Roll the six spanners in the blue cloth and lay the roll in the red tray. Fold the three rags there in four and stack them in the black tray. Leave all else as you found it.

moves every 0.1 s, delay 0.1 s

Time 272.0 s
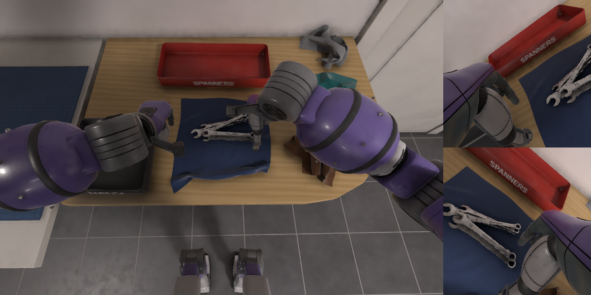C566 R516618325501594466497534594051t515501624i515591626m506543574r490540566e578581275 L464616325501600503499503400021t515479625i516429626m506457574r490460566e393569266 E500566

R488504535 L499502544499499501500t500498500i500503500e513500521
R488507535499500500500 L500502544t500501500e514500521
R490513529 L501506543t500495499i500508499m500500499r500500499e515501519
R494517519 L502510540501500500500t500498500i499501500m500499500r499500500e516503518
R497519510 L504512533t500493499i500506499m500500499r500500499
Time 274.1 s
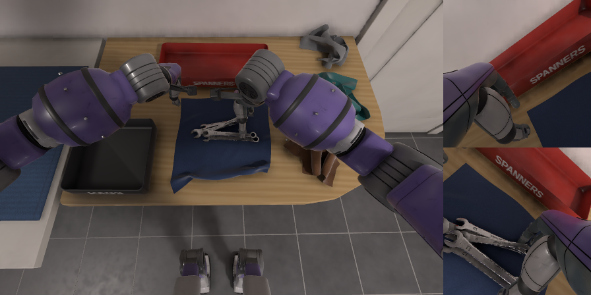C566 R511629330501593464497536593051t515501624i515592626m506543574r490540566e571583278 L466623352500600503500503400017t515476624i515431625m506456575r490460567e406571280 E500566

R500500488
R499500490
R500501491i500500499
R500500493
R500500496
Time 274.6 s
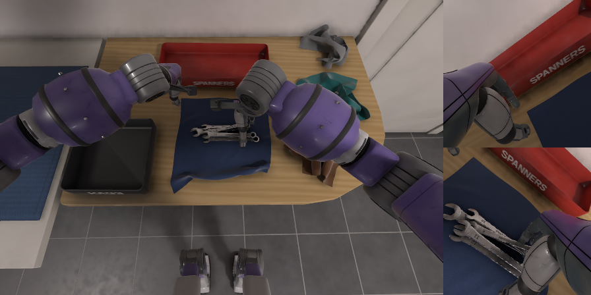C566 R511629325501593464497536593051t515501624i515592625m506543574r490540566e572584275 L466623352500600503500503400017t515476624i515431625m506456575r490460567e406571280 E500566

hold
hold
Ri500499501
hold
R500497502t500506500i500491500
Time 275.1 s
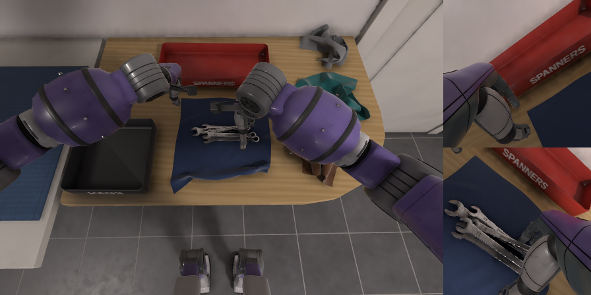C566 R511629324501593464497536593050t515502624i515592625m506543574r490540566e572585275 L466623352500600503500503400017t515476624i515431625m506456575r490460567e406571280 E500566

R500491505t500512500i500488500 L501501500
R501488510502500500500t500512500i500488500 L503502500
R503491514506501500500t500511500i500488500e504494505 L504503500
R507495517510501500500t500510500i500489500 L504504500
R511497518512501501500t500509500i500495500 L504503500
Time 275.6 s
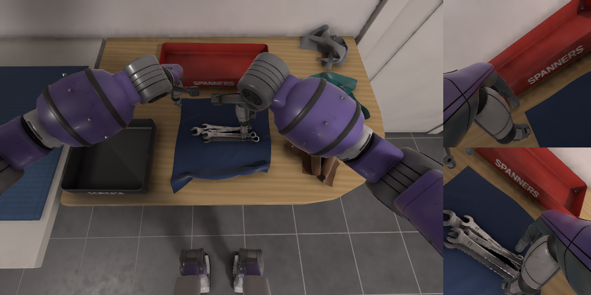C566 R513625331501597474497526596023t515519624i515572625m506543574r490540566e574583277 L468625352500600503499503400017t515476624i515431625m506456575r490460567e407572280 E500566

R514499518514502501500t500499500 L504503499
R517500518514502500500t500502499i500494499m500500499r500500499 L503502500
R517500518514501500500t500501500i500498500m499500500r500501500 L504502500
R517499520515501500500t500502500i500499500 L505503500
R515503520512502501500t501506499i501495499m500500499r500500499 L506505500
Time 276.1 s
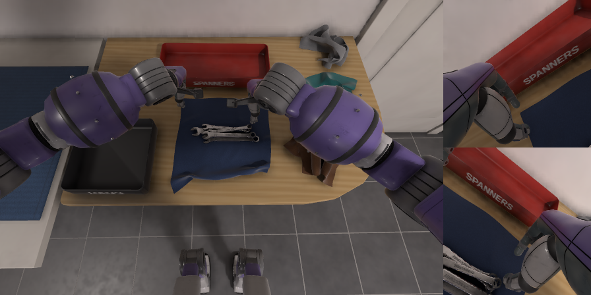C566 R521625342500600499500501600019t515522624i515569625m506543574r490541566e581582272 L470626352500600503500503400017t515476624i515431625m506456575r490460567e409573280 E500566

R513509522507501501500t500500501i499500500m501500500r500499500 L507507500
R510512519503500500500t500504500i500496500 L507508499
R506513511t499500501i499502501r500500501 L505510499
R502510503i500502500 L502509500
R500505500t500499500
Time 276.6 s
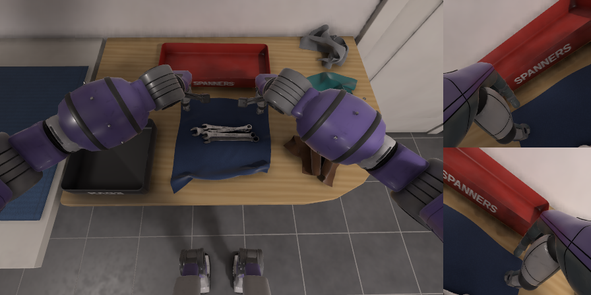C566 R525631349500600503500497600016t515524625i515569625m507543574r490540566e581582271 L473631352500600503500503400017t515476624i515431625m506456575r490460567e412575280 E500566

hold
hold
hold
R500502500 L500503500
R500505500 L500506500
R500507500 L500507500
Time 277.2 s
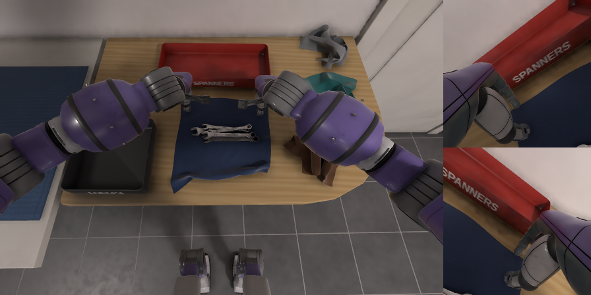C566 R525632349500600503501497600017t515524624i515569625m507543574r490540566e581582271 L473632352500600503500503400017t515476624i515431625m506456575r490460567e412576280 E500566

R500506499 L500506500
R500504499
R500502500
L500500500
hold
hold
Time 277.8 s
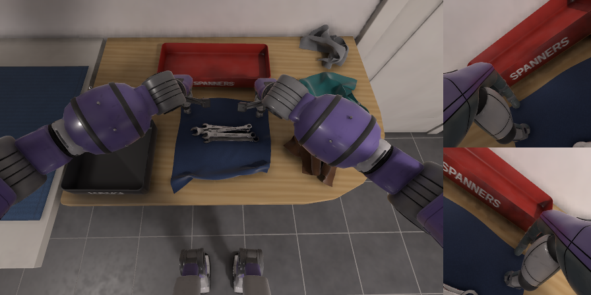C566 R525634349500600503501497600017t515524624i515569625m507543574r490540566e580583271 L473634352500600504500504400017t515476624i515431625m506456575r490460567e413576280 E500566

R500501500 L500501500
R500502500 L500503500
R500503500 L500503500
R500504500 L500504500
hold
R500504500
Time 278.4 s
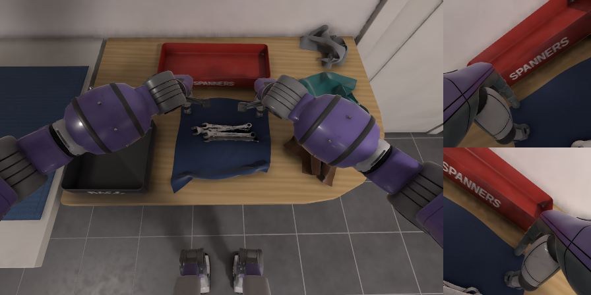C566 R525634349500600503501497600017t515524624i515569625m507543574r490540566e580583271 L473634353500600503500503400017t514476624i515431625m506456575r490460567e413576280 E500566

Lt501500501
hold
hold
Rt501501500 Lt501499500
Rt501505500i500496500 L499503500t501494500i500504500
R500503500
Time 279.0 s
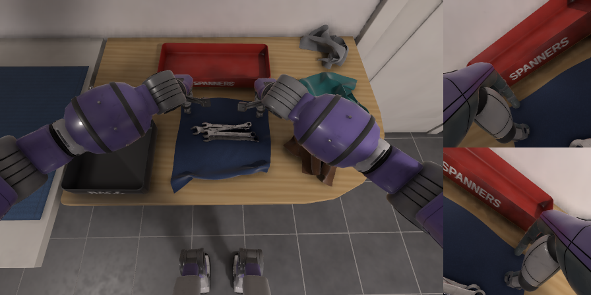C566 R525634349500600503501497600016t515524624i515569625m507543574r490540566e580583271 L473634353500600503499503400016t515475624i515432625m506457575r490460567e413576280 E500566

Ri500496500 Li500504500
Rt500505500i500496500 Lt500495500i500505500
Ri500496500 Lt500495500
Rt500505500i500496500 L500503500t500494500i500505500
Rt500505500i500495500 Lt500494499i500505500
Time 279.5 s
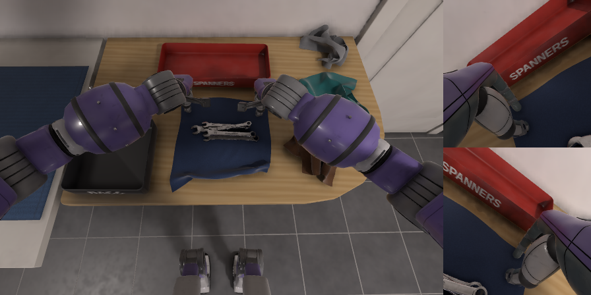C566 R525634349500600503501497600008t515529625i515562625m507543574r490540566e580583271 L473634352500600503499503400007t515469625i515439625m506457575r490460567e413576280 E500566

Rt500506500i500495500 Lt500493499i500505500
Rt501506500i501495500 Lt501494500i501505500
R501503500t501507499i501495500 L499502501i501505500
Rt501507499i501495500 Lt500495500i500505500
Rt500507500i500495500 Lt500493499i500505499
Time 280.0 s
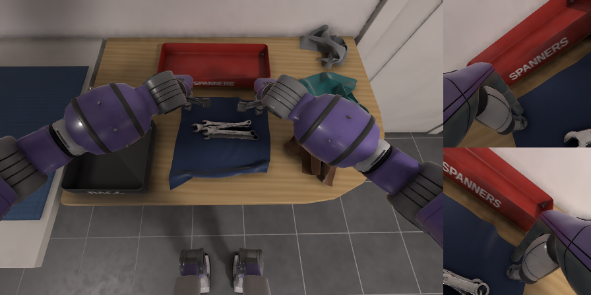C566 R525634349500600503500497600000t515536625i517554626m507543574r490540566e580583271 L473634352500600503499503400000t515463625i516446626m506457575r490460567e413576280 E500566

Rt500505500i500495499 Lt500492499i501506498
Rt500506500i501495499 L499503500t500493500i501505499
Rt500508499i501495498 Lt500493499
Ri501496499 Lt500493499
Rt500506498i500498499m499500500 Lt500491498i500503499m500500499r500500499
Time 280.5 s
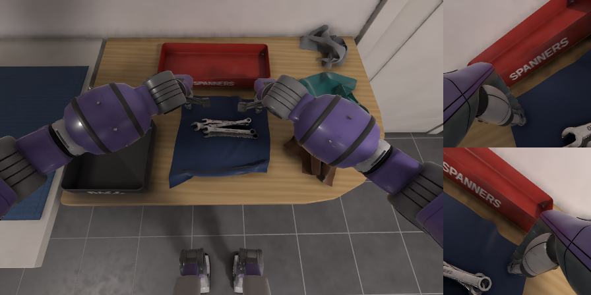C566 R525634349500600503500497600000t515540626i517551625m507543574r490540566e580583271 L473633352500600504499504400000t515459626i517448626m506457575r490460567e413576280 E500566

Rt501510496i501492497m499500499r500500498 Lt501487496i501508497m500500498r500500498
Rt501516494i502486495m500500497r500500497 Lt501482494i502514495m500500497r500500497
Rt502520493i503484493r500500497 Lt502480493i503517494m500500497r500500497
Ri503485494m500500497r500500497 Lm500500497r500500497
Rm500500497r500500497 Lm500500497r500500497
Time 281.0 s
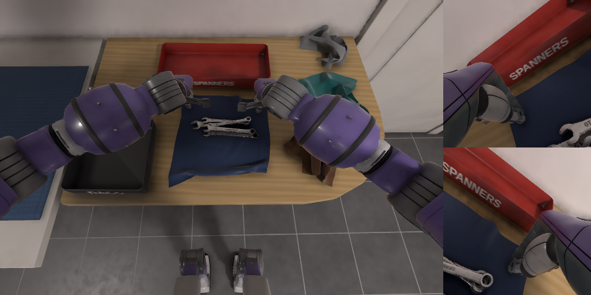C566 R525634349500600503500497600000t515540625i517550625m506543571r490540563e580583271 L473634352500600504499504400000t514456625i517447626m506456571r490460563e413576280 E500566

Rt502519494m500500497r500500497 Lm500500497r500500497
Rm500500497r500500497 Lm500500497r500500497
Rm500500497r500501497 Lm500500497r500499497
Rm500500497r500501497 Lm500500497r500499497
Rm500500497 Lm500500497
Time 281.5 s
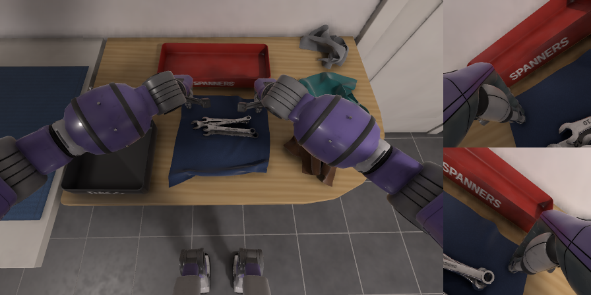C566 R525634349500600503501497600000t514541626i517550625m506543566r490541558e580583271 L473634352500600504499504400000t514457625i517448626m506456567r490459558e413576280 E500566

Rm500501498r500501499 Lm500500497r500499499
Rm500501498r500501499 Lm500499498r500499499
Rm500501499r500501499 Lm500499498r500499499
Rm500501499r500501499 Lr500499499
hold
hold
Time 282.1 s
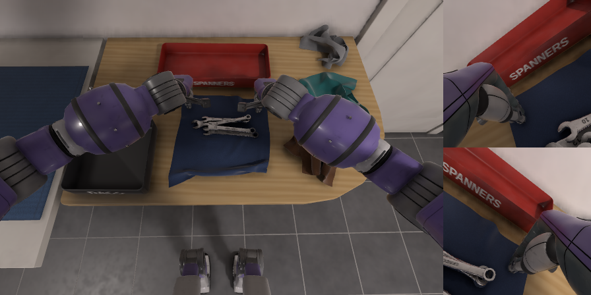C566 R525634349500600503501497600000t514541626i517550625m506545563r490543556e580583271 L473634352500600504499504400000t514457625i517448626m506455563r490457556e413576280 E500566

hold
hold
Rt502519493
hold
hold
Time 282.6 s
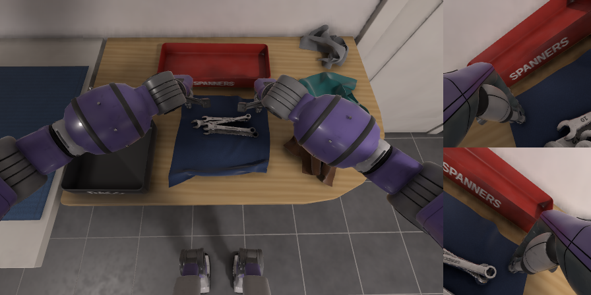C566 R525634349500600503501497600000t514541626i517550625m506545563r490543556e580583271 L473634352500600504499504400000t514457625i517448626m506455563r490457555e413576280 E500566

hold
hold
hold
hold
hold
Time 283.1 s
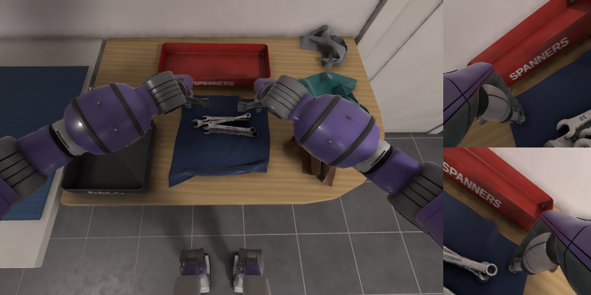C566 R525634349500600503500497600000t514541626i517550625m506545563r490543556e580583271 L473634352500600504499504400000t514457625i517448626m506455563r490457555e413576280 E500566

hold
hold
hold
hold
hold
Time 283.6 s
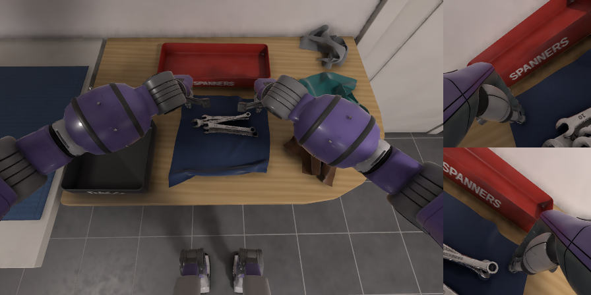C566 R525634349500600503500497600000t514541626i517550625m506545563r490543556e580583271 L473634352500600504499504400000t514457625i517448626m506455563r490457555e413576280 E500566

hold
hold
hold
hold
hold
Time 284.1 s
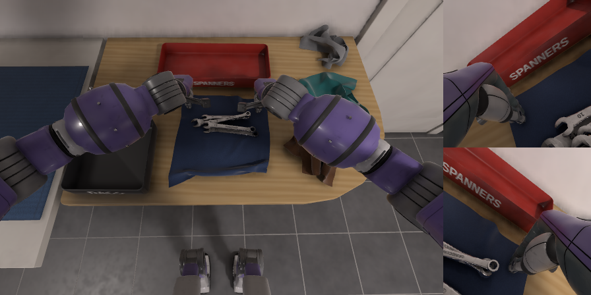C566 R525634349500600503500497600000t514541626i517550625m506545563r490543556e580583271 L473634352500600504499504400000t514457625i517448626m506455563r490457555e413576280 E500566

hold
hold
hold
hold
hold
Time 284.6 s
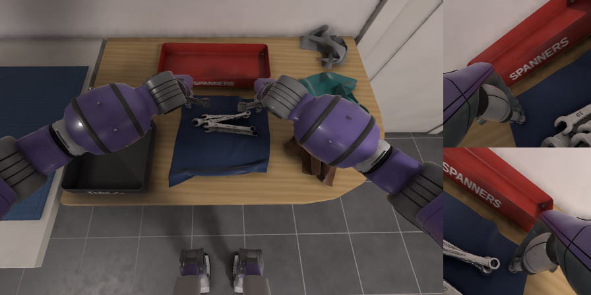C566 R525634349500600503500497600000t514541626i517550625m506545563r490543556e580583271 L473634352500600504499504400000t514457625i517448626m506455563r490457555e413576280 E500566

hold
hold
hold
hold
hold
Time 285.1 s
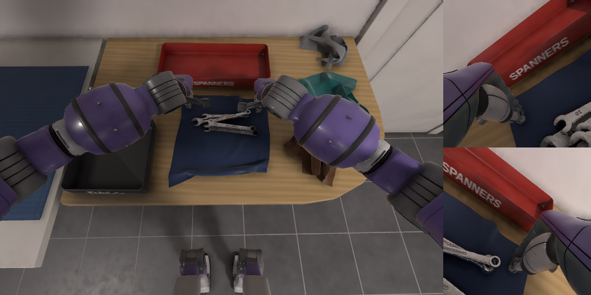C566 R525634349500600503500497600000t514541626i517550625m506545563r490543556e580583271 L473634352500600504499504400000t514457625i517448626m506455563r490457555e413576280 E500566

hold
R501500500501501500500 L499500499
R501496499502501499500 L499496498500500501500
R500491497503500499500 L500491497502500501500
R500487494504500500500 L501487495504501500500
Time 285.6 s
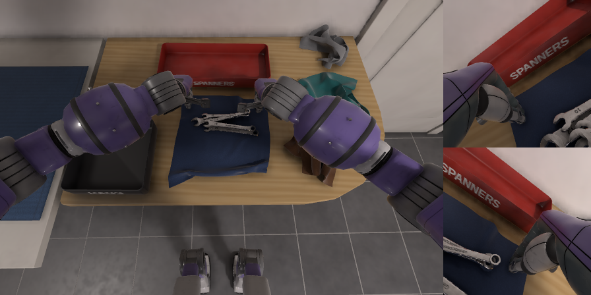C566 R525632348500600505501495600000t514541625i517550625m506545563r490543556e581583270 L473632351499600505499505400000t514457625i517448626m506455563r490457555e412576279 E500566

R500486491506500500500 L500487491505500500500
R500487489506500500500 L499487489506500500500
R500490487507500500500t501502499i500501500m500499503r500499503 L500489487507500500500t501501499i500501500m500501504r500501504
R500492487507500500500t501501499i500502501m500499507r500498506 L500492487507500500500m500502507r500502506
R500494485507500500500m500499508r500498507 L501494485508500500500i500499500m500501508r500502507
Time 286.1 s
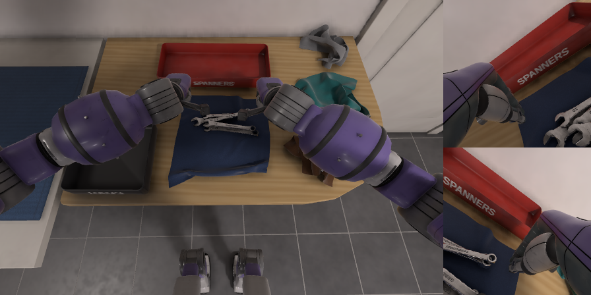C566 R525626343500599516501484599000t514540626i517550625m506544564r490542557e585584264 L472626347500599515499515401000t515459626i517447626m506456565r490458558e408577274 E500566

R500495484507500500500m500499506r500499506 L500495484507500500500t500496498i500504499r500501505
R500497486506500500500t501506498i501497499m500500503 L500497486506500500500t501494497i501505498m500500502r500500502
R499499490504500500500r500500501 L500499490504500500500i501506498m500500499r500500499
R500500495t501505498m500500499r500500499 L500500494502500500500m500500498r500500498
R500501498501500500500t501503499i500501500m500499500 Lm500500498r500500498
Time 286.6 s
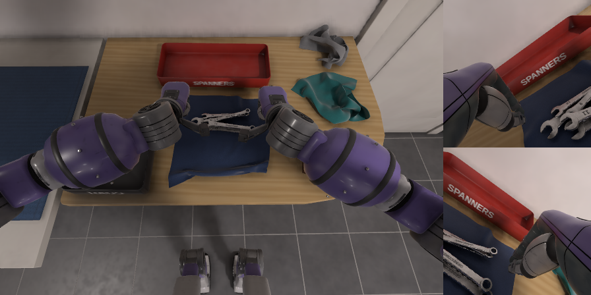C566 R525624337500597526501474597000t514539625i518550625m506544572r490541564e587585257 L473624341500597525499525403000t515459624i517448626m506456570r490459562e405579269 E500566

Rt500503499m500500501r500500501 Lt500495499
Rt500503499i499502500m500500502 Li500504499m500500499
Rr500500502 Li501504499r500500499
Rm500500501
Rm500500501 Lt501495498
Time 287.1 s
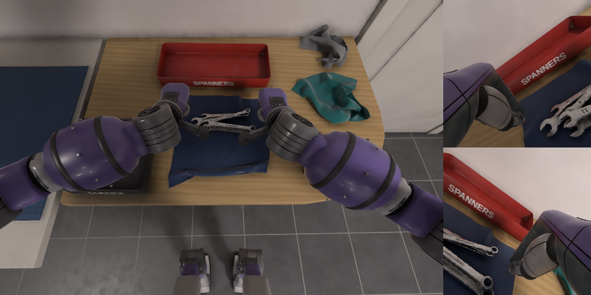C566 R525624337500596526501474596000t514539625i517550625m506543574r490541566e587585257 L472624340500597525499525403000t515459624i518448626m506456569r490459560e405579268 E500566

hold
hold
hold
Lt500496498
hold
Li500503499
hold
hold
hold
hold
hold
hold
hold
Ri500502500
hold
hold
Rt501503499
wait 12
Ri500502500
hold
hold
hold
hold
hold
hold
hold
Li501502499
Lt501496499
R499499501498499500500t500499500i499507502 L501500501499501500500t500502500i500497501r500500501
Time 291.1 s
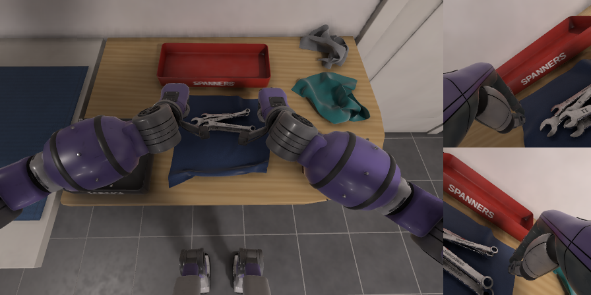C566 R525624337500597526501474597000t514538625i517550625m506543574r490541566e587585257 L473624340500597525499525403000t515459624i518447626m506456569r490459560e405579268 E500566

R499499502496498500500t500482501i498523503 L501500501496502500500t500520502i499480503m500500503r500500503e498494507
R498498504492496500500t500466500i498533502 L502498502492504500500t500537501i498466501m500500505r500501505
R496497506489494500500t500466499i499531499e502490520 L503497502489505500500t500536500i498468499m500500505
R495496507488493500500t501479498i500525497e500489524 L504497503488506500500i498475497
R495497506487493500500i500514497 L504498503487507500500t500509499i499486497r500500501
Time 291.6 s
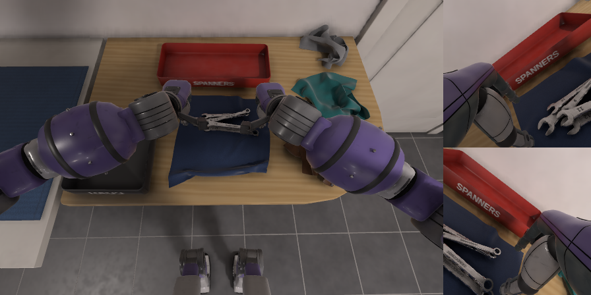C566 R523623339499599512493488599047t514503625i516587627m506543574r490541566e587582265 L474623341501599511492511401047t514497625i516414628m506457574r490460565e405575274 E500566

R494498505486494500500i500506498 L505498502487507499500t500502499i499492497
R494498506487494501500t500499500 L505498502487506499500
R494498506487493501500t500501500 L505499502487506499500i500499498
R494498505487493501500t500501500 L505499502487507500500
R494499505487493500500t500501500i499499500 L506499502487507500500
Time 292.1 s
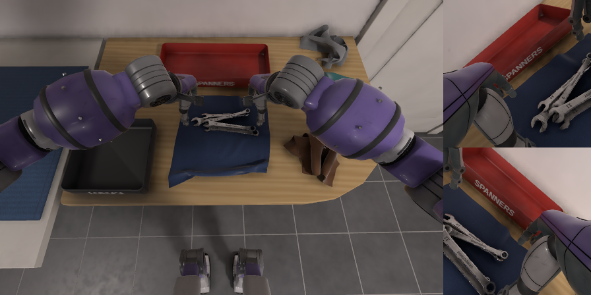C566 R520622341498599487481512598052t515501624i516593625m506543574r490541566e584578275 L476623341502599487480488403052t514499624i515408626m506456574r490460566e407570282 E500566

R493500504487493500500 L506500502487506499500t501499501i500501500
R494500504487494501500 L505500502488506499500
R493500503488494501500 L505500502488507500500
R493505503490495500500 L506504502490505500500
R493512502495497500500 L507512500
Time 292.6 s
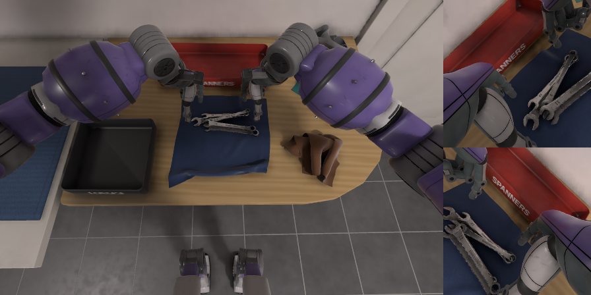C566 R516623342500594465470533590051t515501624i515592625m506543574r490541566e577575284 L480623341500594466469467411051t515498625i515408626m506456574r490460566e413568289 E500566

R495516500498499500500 L506517499498501500500
R496518499 L504518499
R497513500 L503513500
hold
hold
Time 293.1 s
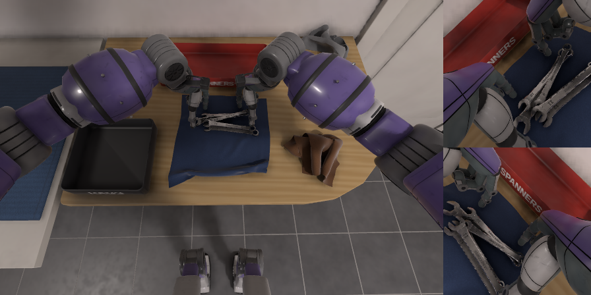C566 R514630342500593464470535589051t515501624i515592625m506543574r490541566e574577284 L482630341499593464468466412051t515498625i515408626m506456574r490460566e416570288 E500566

R500500500
hold
hold
R500500498 L500500498
R500500495 L500500496
R500500492 L500500493e495498498
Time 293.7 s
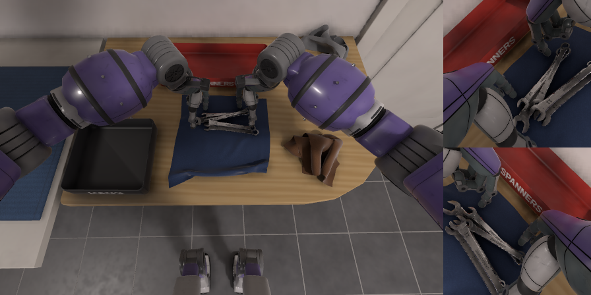C566 R514630340500593464470534589051t515501624i515592625m506543574r490541566e575577283 L482630340499593464469466412051t515498625i515408626m506456574r490460566e416571288 E500566

R500500489 L500500490
R500500486 L500500489
R500500486 L500501487
R500500487500500500500 L500500488
R500501486 L500500488
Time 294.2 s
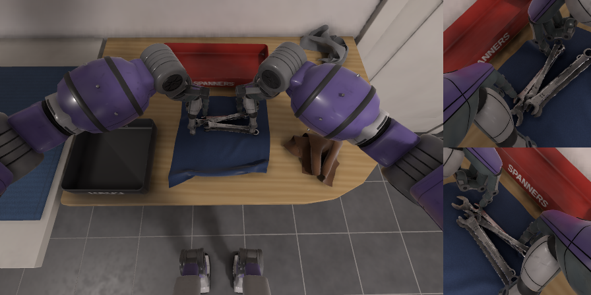C566 R514630334500593464470534589051t515501624i515592625m506543574r490541566e578578279 L481630334499593464469466411051t515498625i515408626m506456574r490460566e413571286 E500566

R500500486i501500500e508500494 L500500488500500499500
R500500486 L500500488
R500500487 L500500488
R500501487 L500500488
R500500487 L500500488
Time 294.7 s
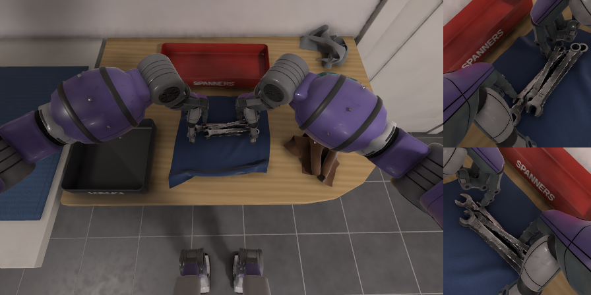C566 R514630327500593464470534589051t515501624i515592625m506543574r490541566e581579276 L482630327500594465468466411051t515498625i515408626m506456574r490460566e410572282 E500566

R500500486i500499500 L500500488
R500500488500500501500 L500501490
R500500491 L500501492
R500501495500500500500 L500500495
hold
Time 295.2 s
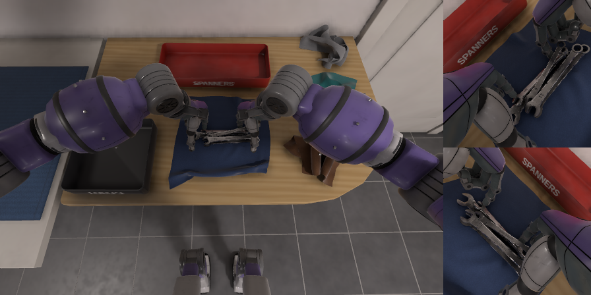C566 R514630322499594465469533589051t515501624i515592625m506543574r490541566e583580273 L481630323500594465468466411051t515498625i515408626m506456574r490460566e408572280 E500566

R500500500
hold
hold
Ri499499500 Li500501499
Ri499499501
